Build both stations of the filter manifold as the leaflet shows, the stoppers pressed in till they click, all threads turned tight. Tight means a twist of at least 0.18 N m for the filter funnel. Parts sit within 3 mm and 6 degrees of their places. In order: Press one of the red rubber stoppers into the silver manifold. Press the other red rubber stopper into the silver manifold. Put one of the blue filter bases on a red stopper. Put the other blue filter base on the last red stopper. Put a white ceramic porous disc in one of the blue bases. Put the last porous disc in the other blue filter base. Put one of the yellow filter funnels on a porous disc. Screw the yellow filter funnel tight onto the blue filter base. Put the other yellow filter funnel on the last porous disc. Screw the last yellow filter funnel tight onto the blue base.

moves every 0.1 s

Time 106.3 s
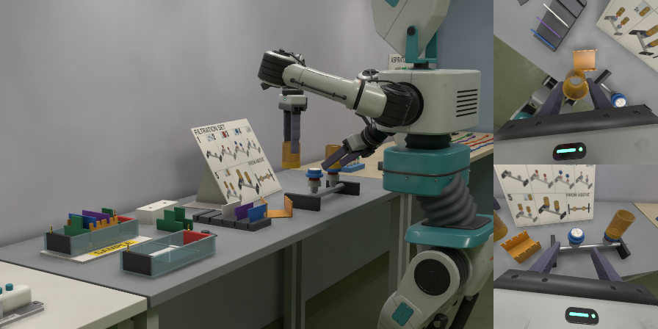C509 R571587816445557561574500567078e606521845 L537571787500600498471502596057e520506712

L529504559502477500500
L530504559502477501500
L529504558501478501500e531500555
L527504555501480500500e535501551
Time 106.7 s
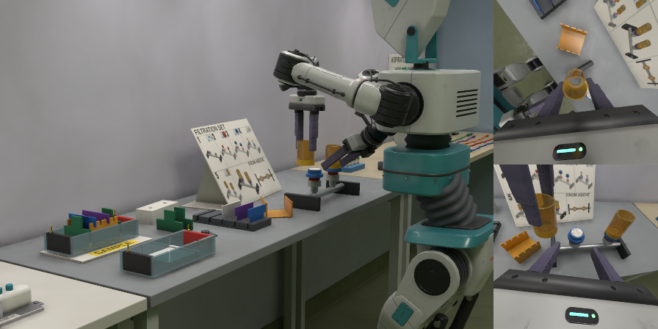C509 R571587816445557561574500567078e606521845 L549573810500600499444501583057e531506737

L524504550502482500500
L517503536502486501500
L509501522501491501500
L502500511
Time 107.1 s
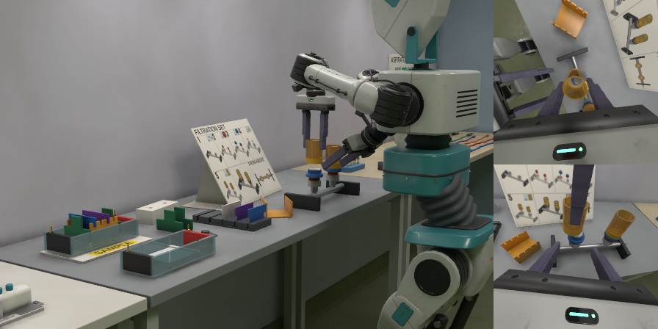C509 R571586816445557561574500567078e606521845 L557574826500600499427500568057e544508752

hold
L499500500
hold
R500501500
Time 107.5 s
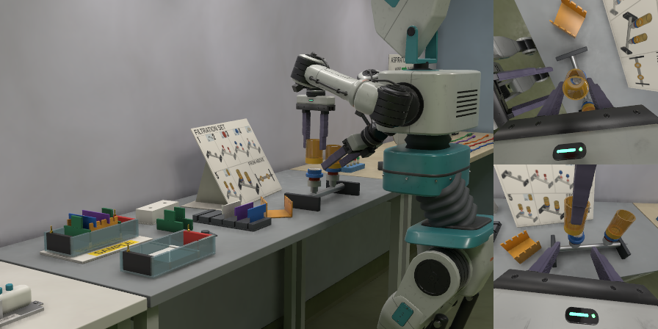C509 R571587816445557561574500567078e606521845 L557574827500600500427500568057e545508753

R497504503e500494499
R493507508e501484498
R489510512e502483497
R487514514e503487500 L500501501
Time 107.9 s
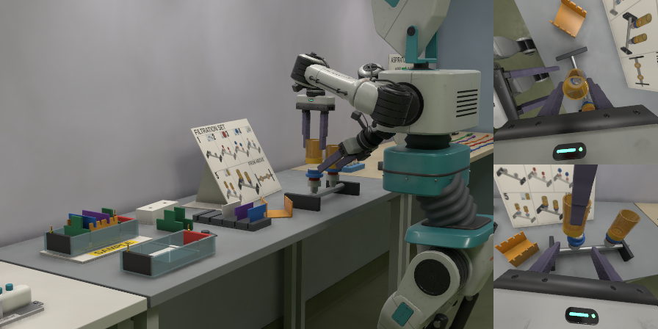C509 R567590820445557561574500567078e606516844 L557574827500600500427500568057e545508753

R486515516e505493504 L501503504
R486515517e506500506 L502506508
R486515516e505504505 L503512509
R487515516 L502516507501500500500
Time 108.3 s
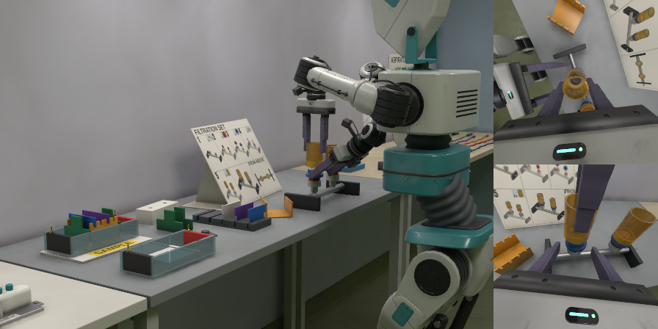C509 R561597827445557561574500567078e608515846 L558578830500600500427500568057e547510755

R489512513 L501514503
R492509509500500500460 L501510501
R496504504500500500460 L500505500
R499501501500500500460
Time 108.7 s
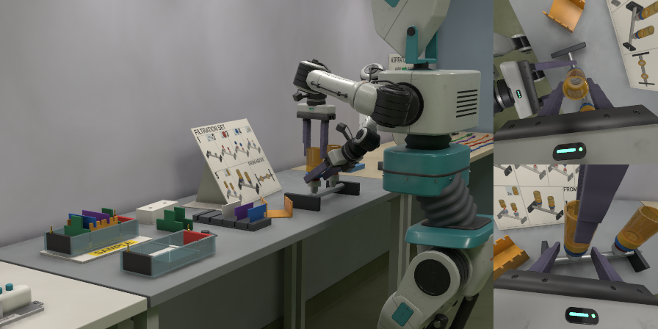C509 R558600830445557561574500567078e609517847 L558582830500600501427500568057e547513756

hold
hold
R500500500500500500460
R500500501500501500490
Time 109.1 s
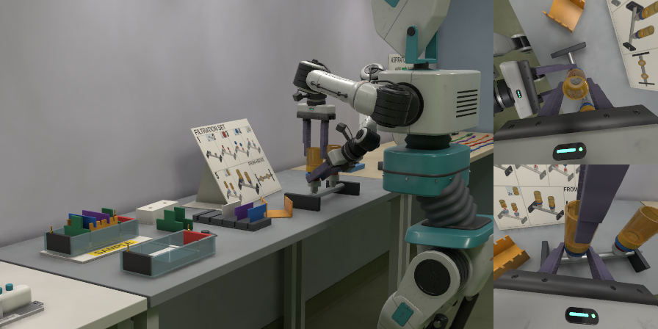C509 R558600830445557561574500567056e609517847 L558582830500600501427500568057e546513756

R500500501500501500490
R500500501500500500490
hold
R500501501
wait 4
L500501500500523500500
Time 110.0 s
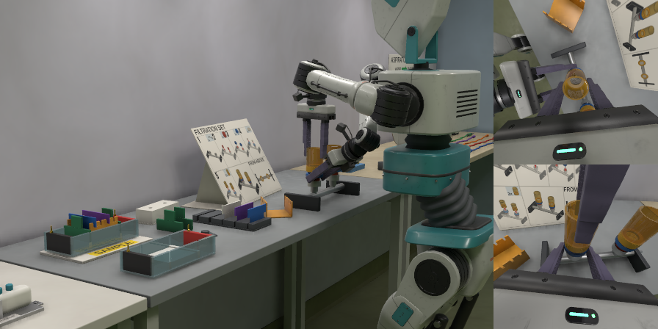C509 R558600830445557561574500567056e609517847 L558582830500600501427499568057e546513756

L500501500500546500500e499502500
L500501500500554500500
L500501500500554500500
L499501500500554500500
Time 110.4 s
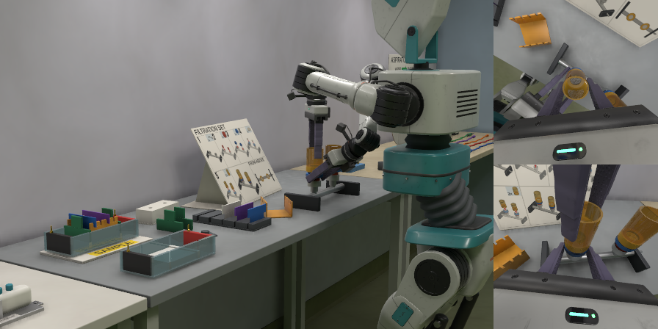C509 R558600830445557561574500567056e609517847 L558582830500600501493499600057e546514756

L499501500500554500500e500502502
L499501500500554500500
L499501501500555501500
L499501501500555500500
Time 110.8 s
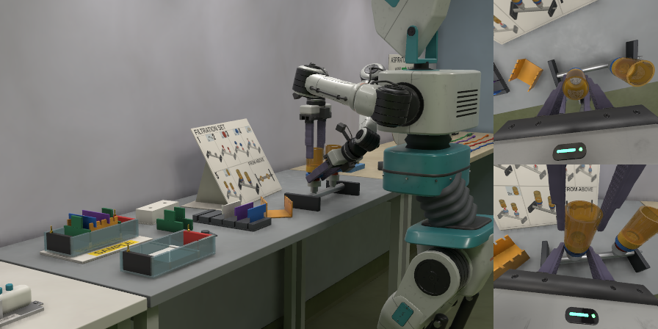C509 R558600830445557561574500567056e609517847 L558582830500600500569500572057e546516756

L499501501500554500500e500501500
L500501501501554500500
L500501501501555500500
L500501501500555500500
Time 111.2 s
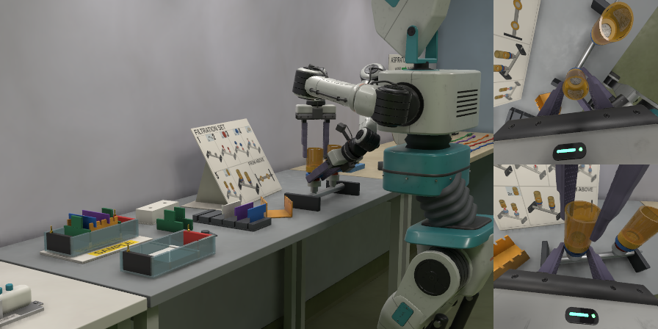C509 R558600830445557561574500567056e609517847 L558582830500600500600500498057e545517756

L500501501500555500500e500501500
L500501501501554500500
L500501501501554500500
L500501501500555500500
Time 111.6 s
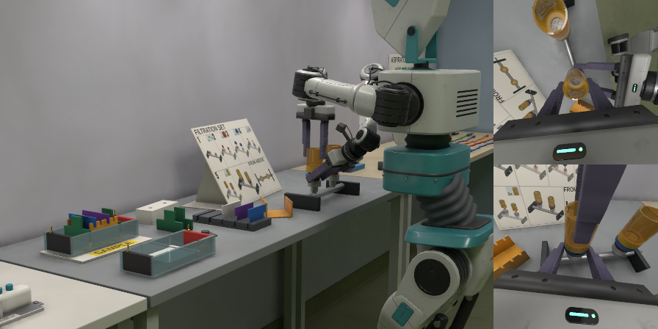C509 R558600830445557561574500567056e609517847 L558582830500600500574500433057e545519756

L500501501500555500500e501501502
L501501501500554500500
L501501501500554500500
L501501501500555500500e500501500
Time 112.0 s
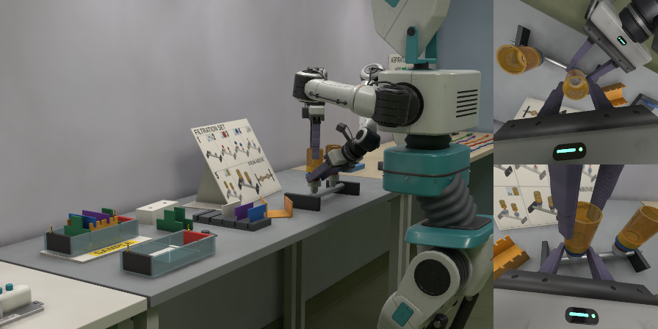C509 R558600830445557561574500567056e609517847 L558582830500600500490500401057e545520756

L501501500500555500500
L501501500500555500500
L501501500500555500500e500500501
L501501500500554500500
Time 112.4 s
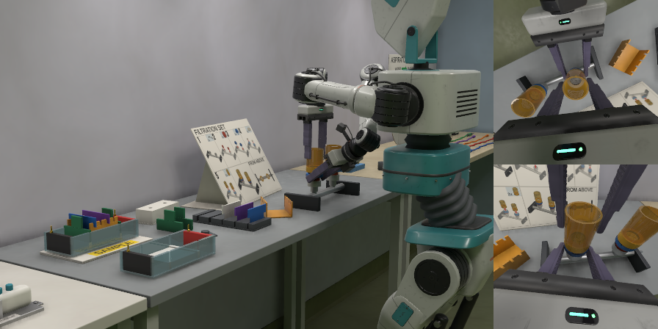C509 R558600830445557561574500567056e609517847 L558582830500600500419500441057e545520756

L500501500500550500512
L500501500500532500500
hold
hold
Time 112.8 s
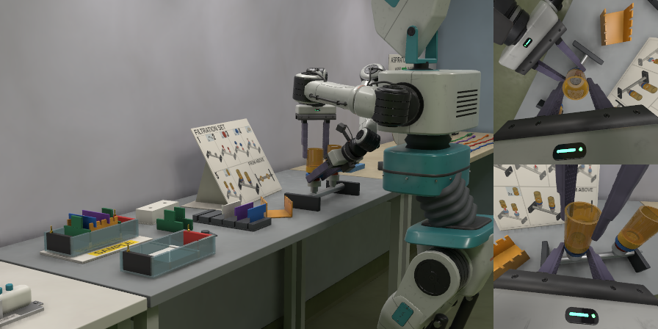C509 R558600830445557561574500567056e609517847 L558582830500600501401500485057e545521756

hold
L500500500500500500500
L500500500500496500500
L500500501500477500500
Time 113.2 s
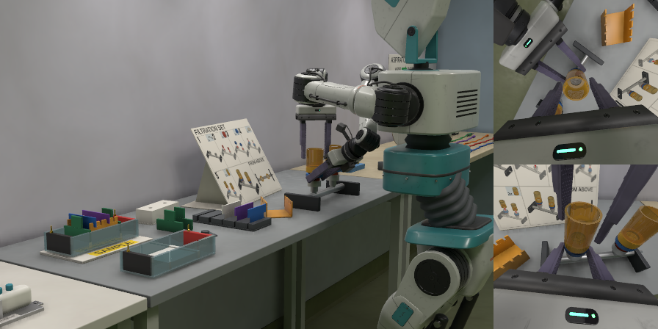C509 R558600830445557561574500567056e609517847 L558583830500600500401500483069e545521756

L499500501500456500500e501497500
L500500500500447500500
L499500500500445500500
L500500500500445499500e500496500
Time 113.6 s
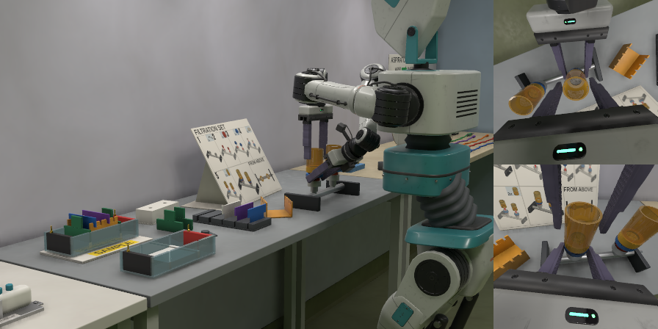C509 R558600830445557561574500567056e609517847 L558583830500600500431500428069e545520756

L500500500500445500500
L500500500500445500500
L500501500500445500500
L500500500500445500500e500497499
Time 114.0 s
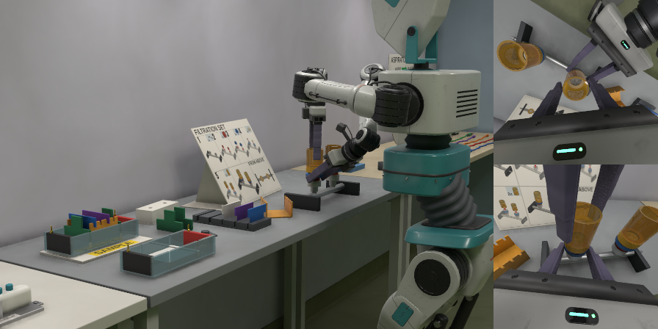C509 R558600830445557561574500567056e609517847 L558583830500600501507501400069e545519756

L500500500500445500500
L500500500500445500500
L500500500500445499500e500498500
L501500500500446499500
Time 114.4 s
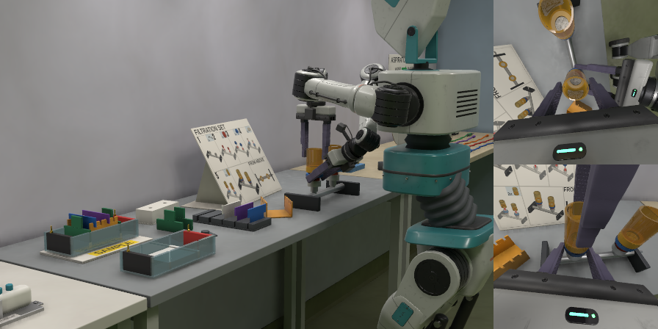C509 R558600830445557561574500567056e609517847 L558583830500600500579501438069e545518756

L500500501500446500500
L500500500500445500500e501496501
L500500500500445500500
L500500500500445500500
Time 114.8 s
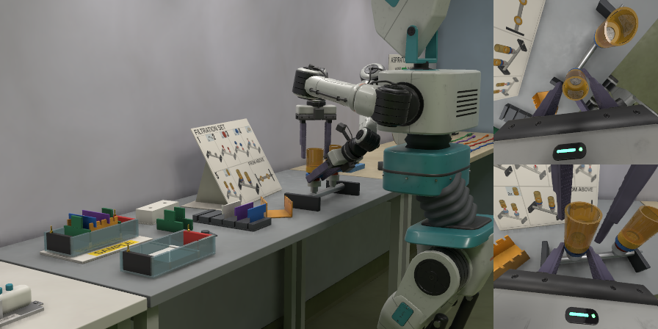C509 R558600830445557561574500567056e609517847 L558582830500600501596500527069e545517756

L500501500500449499485e500497499
L500501500500468499500
hold
L500500501
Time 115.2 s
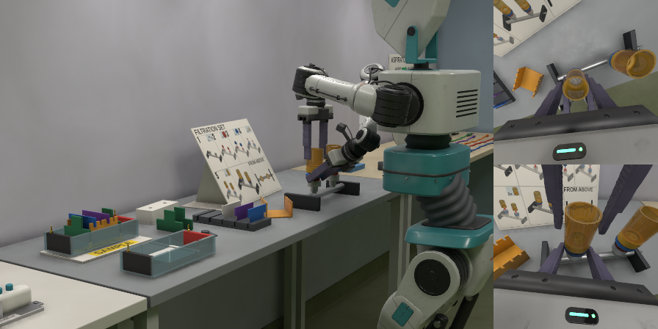C509 R558600830445557561574500567056e609517847 L558583830500600500572500569057e545516756

L500500501500500500500
hold
L500500501500504500496
L500500501500523500500
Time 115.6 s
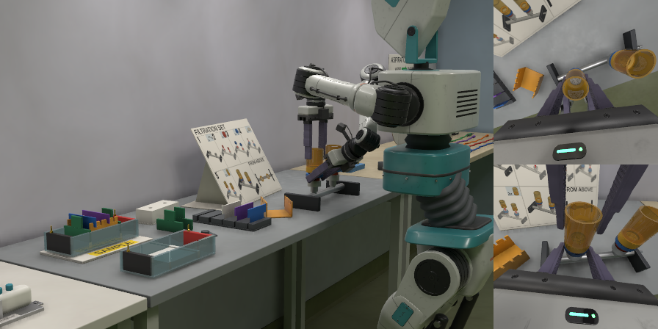C509 R558600830445557561574500567056e609517847 L558583830500600500573500569057e546516756

L500500501500544500500
L500500501500553500500e500502500
L500500501500555500500
L500500501501555500500
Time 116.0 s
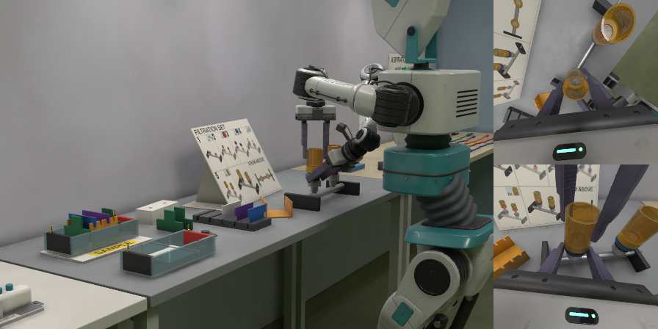C509 R558600830445557561575500567056e609517847 L558583830500600500600500501057e546518756

L500500501501555500500e498500498
L500500501500555500500
L500500501500555500500
L501500501501555500500
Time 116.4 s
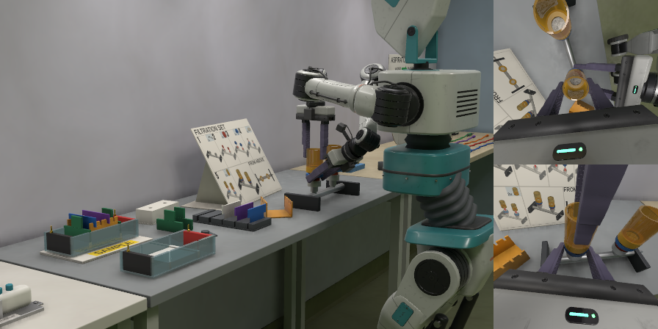C509 R558600830445557561575500567056e609517847 L558583830500600500568500426057e546519756

L501500501501555500500e499500500
L501500501501555500500
L501500501500555500500
L501500500500555500500
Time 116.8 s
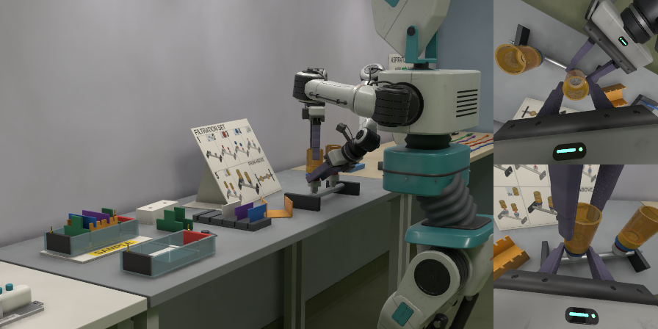C509 R558600830445557561575500567056e609517847 L558583830500600500491500400057e546520757

L501500500501555500500e498500500
L501500500500555500500
L501500500500555500500
L500500500500555500500e499500499
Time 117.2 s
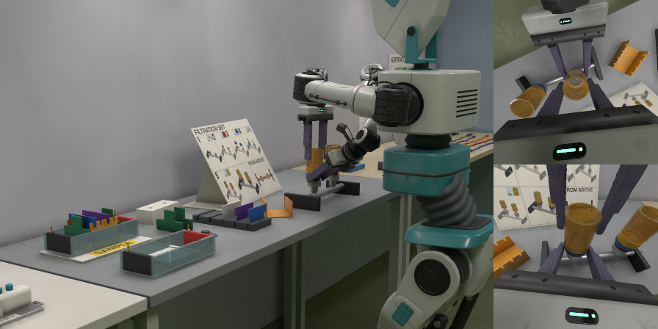C509 R558600830445557561574500567056e609517847 L558583830499600500427500432057e545521757

L500500500500551499500
L500500500500532499500
L500500500500512500500
L500500500500502500500
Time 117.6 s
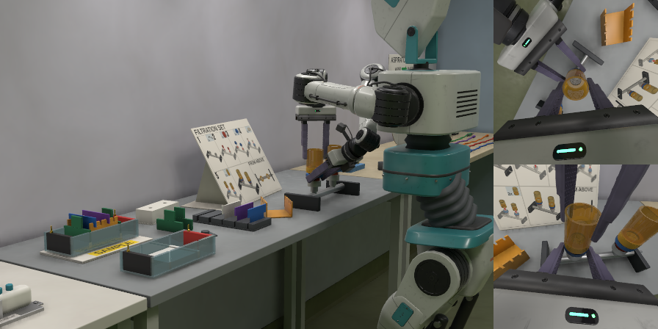C509 R558600830445557561574500567056e609517847 L558583830500600500401500485057e545521756

hold
L500500500500499500512
hold
hold
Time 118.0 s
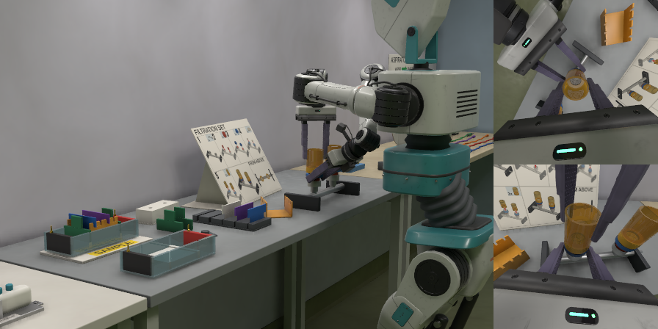C509 R558600830445557561574500567056e609517847 L558583830500600500401500485057e545521756

hold
hold
hold
L500500500500496500500
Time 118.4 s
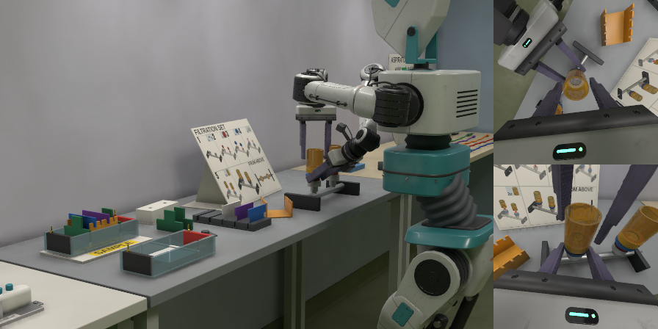C509 R558600830445557561574500567056e609517847 L558583830500600500401500484069e545521756

L500500500500476500500
L500500500500454499500e500498501
L500500501500444499500
L499500501500442500500
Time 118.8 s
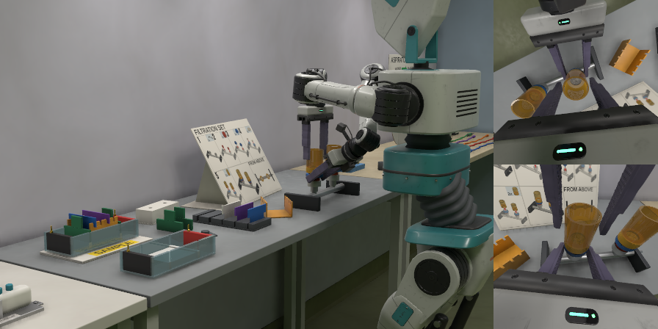C509 R558600830445557561574500567056e609517847 L558583830500600500426500433069e545520756

L500501500500442500500e500497500
L500501500500442500500
L500500500500441500500
L500500500500441500500e501496501
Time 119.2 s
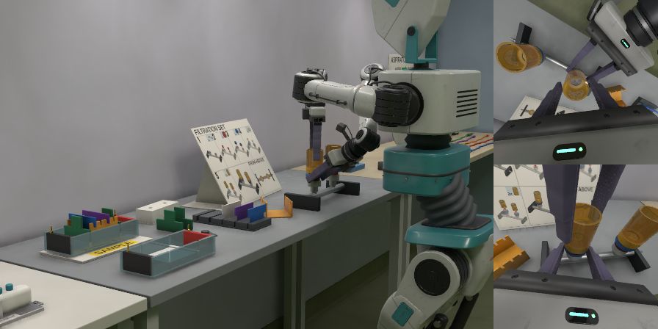C509 R558600830445557561574500567056e609517847 L558583830500600501505501400069e545520756

L500500500500442500500
L500500500500442500500
L500500500500442499500
L500500500500442499500e500497500
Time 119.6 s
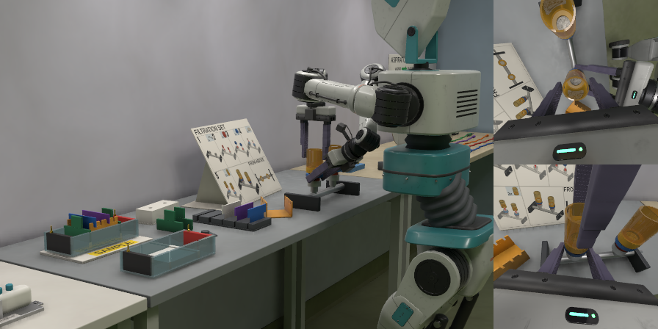C509 R558600830445557561574500567056e609517847 L558583830500600501586500450069e545519756

L500500500500442500500
L500500501500442500500
L500500500500442500500e501496500
L500500500500441500500
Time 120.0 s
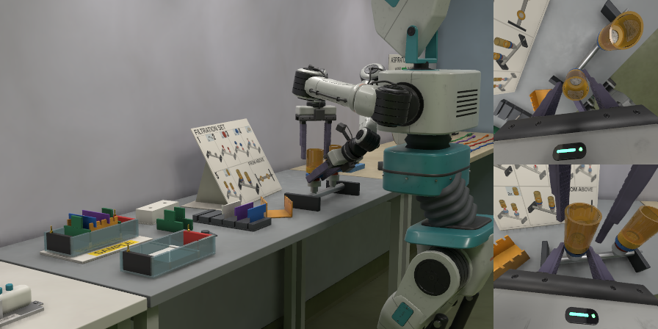C509 R558600830445557561574500567056e609517847 L558583830499600501594500535069e545518756

L500500500500442499500e501495500
L500501500500446499484
L500500500500466500500
L500500501500488500500
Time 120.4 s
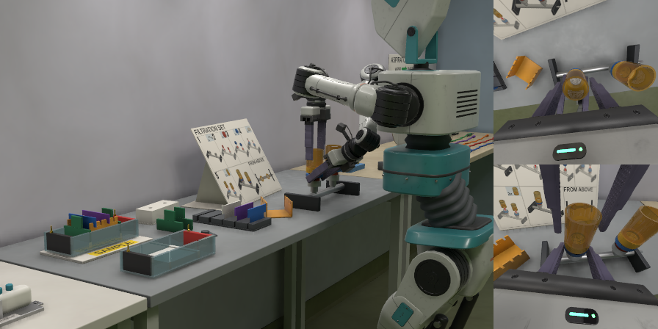C509 R558600830445557561574500567056e609517847 L558583830500600500556500583069e546516756

hold
L500500500
hold
L500500500500504500500
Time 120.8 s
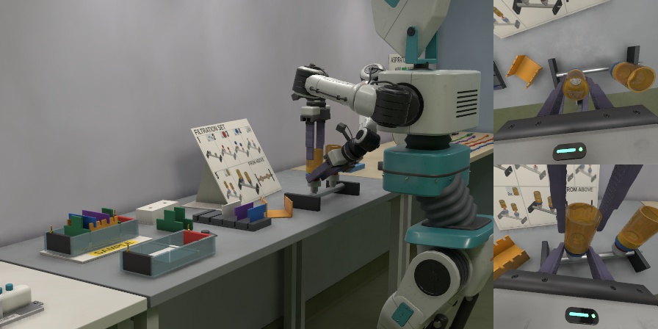C509 R558600830445557561574500567056e609517847 L558583830500600500555500583057e546516756

L500500500500524500500
L500500500500544500500
L500500500500553500500e500501502
L500500500500555500500
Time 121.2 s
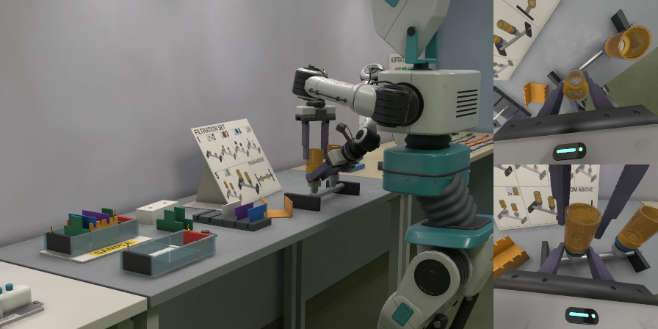C509 R558600830445557561574500567056e609517847 L558583830500600501594500533057e545517756

L500500500500555500500
L500500500500555500500e500502501
L500500500500555500500
L500500500500555501500
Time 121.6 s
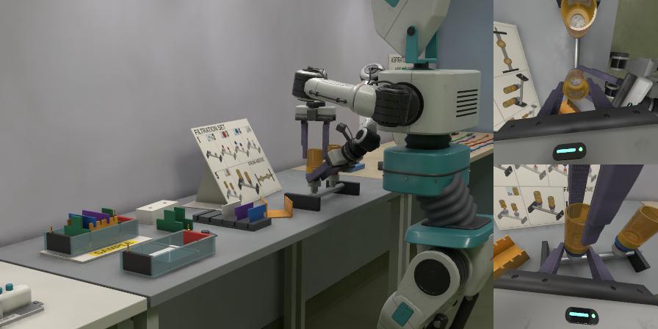C509 R558600830445557561574500567056e609517847 L558583830500600500588500452057e545519756

L500500500500555501500e500501500
L500500500500555500500
L500500500500555500500
L500500501500554500500e501499500
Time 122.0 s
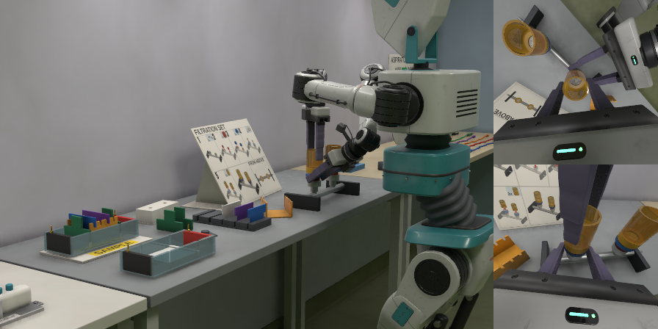C509 R558600830445557561574500567056e609517847 L558583830500600500533500406057e545520756

L500500501500554501500
L500500500500555501500
L500500500501555500500
L500500500500555500500e499501499
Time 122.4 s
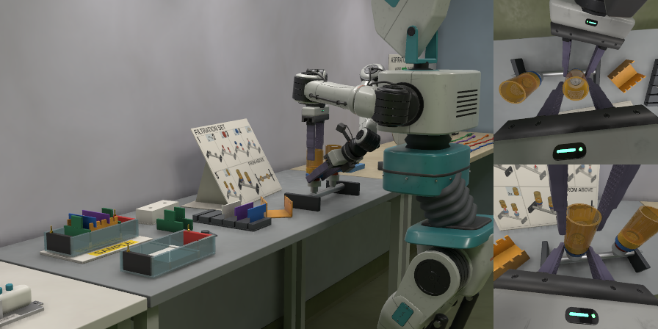C509 R558600830445557561574500567056e609517847 L558583830500600500453500412057e545521756

L500500501500555500500
L500500501500551500500
L500500501501533500500
hold
